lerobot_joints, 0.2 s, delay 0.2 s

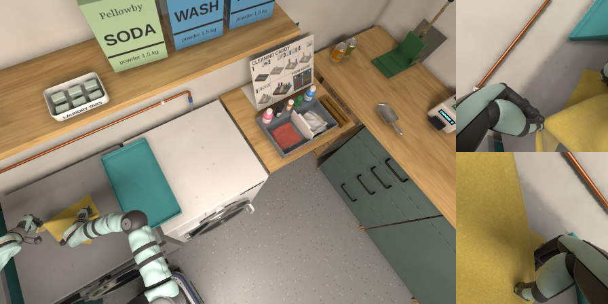R joints 97 34 -99 83 76 -79 124, 610 -72 13, 2 -1 -100, 96 -29 2, 29, tips 13 19 104, 17 61 106, 4 60 105. L joints 107 42 -96 76 94 -55 64, 657 64 138, 2 -1 -100, -96 28 -2, 0, tips 12 -35 105, 19 -40 105, 3 -40 105. Torso joints 223. Base. Camera 116 -453 1234, 28 -27 -92, -60 -80 4
{"right_j1.pos": 96.6, "right_j2.pos": 34.1, "right_j3.pos": -98.6, "right_j4.pos": 82.9, "right_j5.pos": 76.3, "right_j6.pos": -78.8, "right_j7.pos": 123.7, "right_grip.pos": 36, "right_thumb_x.pos": 12.7, "right_thumb_y.pos": 18.5, "right_thumb_z.pos": 104.5, "right_index_x.pos": 17.5, "right_index_y.pos": 60.7, "right_index_z.pos": 105.6, "right_middle_x.pos": 3.6, "right_middle_y.pos": 60.2, "right_middle_z.pos": 105.2, "left_j1.pos": 106.8, "left_j2.pos": 42.3, "left_j3.pos": -95.9, "left_j4.pos": 75.5, "left_j5.pos": 94.4, "left_j6.pos": -54.9, "left_j7.pos": 64.0, "left_grip.pos": 0, "left_thumb_x.pos": 12.2, "left_thumb_y.pos": -35.2, "left_thumb_z.pos": 104.8, "left_index_x.pos": 18.6, "left_index_y.pos": -39.6, "left_index_z.pos": 104.6, "left_middle_x.pos": 3.0, "left_middle_y.pos": -39.7, "left_middle_z.pos": 105.3, "t1.pos": 223.4, "forward.pos": 0.0, "left.pos": 0.0, "turn_left.pos": 0.0}

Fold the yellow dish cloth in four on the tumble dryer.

{"right_j1.pos": 96.5, "right_j2.pos": 34.0, "right_j3.pos": -98.6, "right_j4.pos": 82.8, "right_j5.pos": 76.1, "right_j6.pos": -78.8, "right_j7.pos": 123.8, "right_grip.pos": 21, "right_thumb_x.pos": 12.7, "right_thumb_y.pos": 24.7, "right_thumb_z.pos": 104.5, "right_index_x.pos": 17.5, "right_index_y.pos": 51.7, "right_index_z.pos": 105.7, "right_middle_x.pos": 3.6, "right_middle_y.pos": 53.2, "right_middle_z.pos": 105.2, "left_j1.pos": 106.8, "left_j2.pos": 42.3, "left_j3.pos": -95.9, "left_j4.pos": 75.4, "left_j5.pos": 94.5, "left_j6.pos": -54.9, "left_j7.pos": 63.9, "left_grip.pos": 0, "left_thumb_x.pos": 13.2, "left_thumb_y.pos": -46.2, "left_thumb_z.pos": 100.6, "left_index_x.pos": 17.1, "left_index_y.pos": -33.2, "left_index_z.pos": 101.8, "left_middle_x.pos": 3.4, "left_middle_y.pos": -35.5, "left_middle_z.pos": 103.0, "t1.pos": 223.3, "forward.pos": 0.1, "left.pos": 0.1, "turn_left.pos": 0.0}
